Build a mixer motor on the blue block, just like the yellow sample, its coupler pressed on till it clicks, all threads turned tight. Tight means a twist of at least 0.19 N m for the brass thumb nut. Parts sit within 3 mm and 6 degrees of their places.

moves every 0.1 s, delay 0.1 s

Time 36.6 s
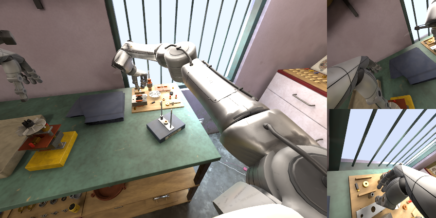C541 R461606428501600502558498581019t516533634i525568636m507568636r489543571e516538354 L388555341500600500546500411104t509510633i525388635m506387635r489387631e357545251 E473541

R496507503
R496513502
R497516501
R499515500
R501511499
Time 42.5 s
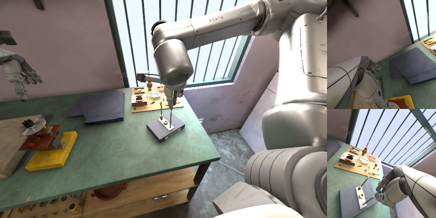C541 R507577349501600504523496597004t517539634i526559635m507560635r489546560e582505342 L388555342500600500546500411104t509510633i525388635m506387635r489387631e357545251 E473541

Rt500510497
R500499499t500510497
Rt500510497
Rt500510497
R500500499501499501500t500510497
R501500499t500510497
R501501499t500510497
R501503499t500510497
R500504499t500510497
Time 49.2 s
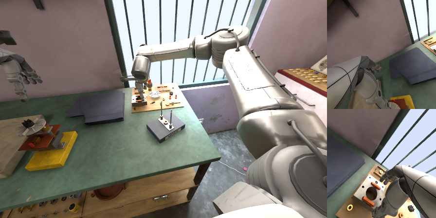C541 R465605405500600502480498598078t511504634i526598636m507598635r489544571e552528358 L388555341500600500546500411104t509510633i525388635m506387635r489387631e357545251 E473541

R488507496
R486510496
R490512497
R496513498
R500512499
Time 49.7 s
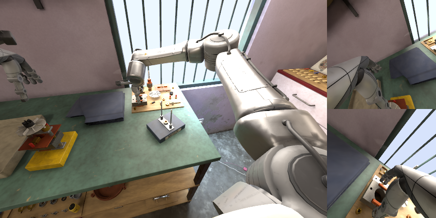C541 R460611404500600502480498598078t511504634i526598636m507598635r489544571e546531359 L388555341500600500546500411104t509510633i525388635m506387635r489387631e357545251 E473541

R501509498
R501504498
R500501499
hold
hold
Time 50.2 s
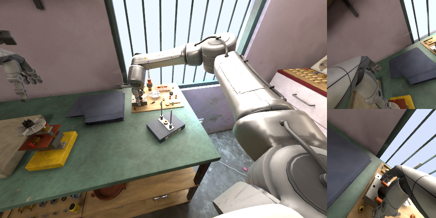C541 R460614404500600502480498598078t511504634i526598636m507598635r489544571e546533359 L388555341500600500546500411104t509510633i525388635m506387635r489387631e357545251 E473541

hold
Rt500502500i500497500m500496500
Rt501505500i500494500m500493500
Rt501508500i500491500m500490500
Rt502510500i500495500m500495500
R501499499499500500500t500499500i500501500m500499500
Rt500510500i499495500m500494499r500500499
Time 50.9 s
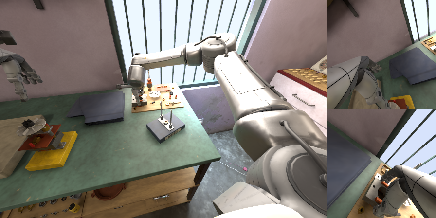C541 R460614404500600502480498598065t512510634i526591636m507591635r489544571e546533359 L388555341500600500546500411104t509510633i525388635m506387635r489387631e357545251 E473541

Rt501523497i499487499m500487497r500500497
Rt502534494i499482498m499482496
R501496499t502533494r500500497
R501490499t502535493i499480498m499480496r500500497
R502483497501501500500t502535493r500500497
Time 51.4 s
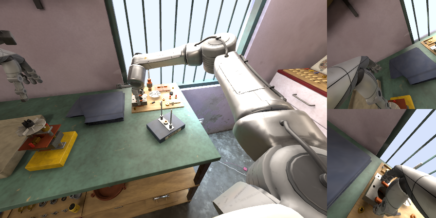C541 R460614404500600501480499598062t512512634i526590635m507590635r489544568e546533359 L388555341500600500546500411104t509510633i525388635m506387635r489387631e357545251 E473541

R505476494501503500500t502535493r500500497
R510471488500507500500t502536493i498482498r500501497
R516471482500512500500t502536493m499482496r500501497
R519471476500515500500t502535493r500501497
R523470473500517500500t502534493i499483498m500483496r500501498e506477493
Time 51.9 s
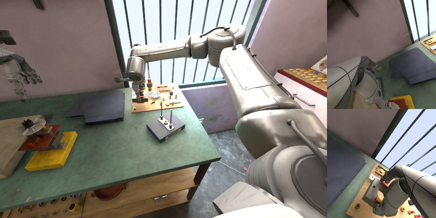C541 R465601398499600502493498600062t512511634i525589636m507589635r489545562e551523357 L388555341500600500546500411104t509510633i525388635m506387635r489387631e357545251 E473541

R524469472499519499500t502533493
R525468472499519499500t502533494r500501499
R524468471499519499500t502532494i498484498
R525468471499519499500t502530495i498485499m499484497
R524468471499519499500t501529495i499486498m499485497
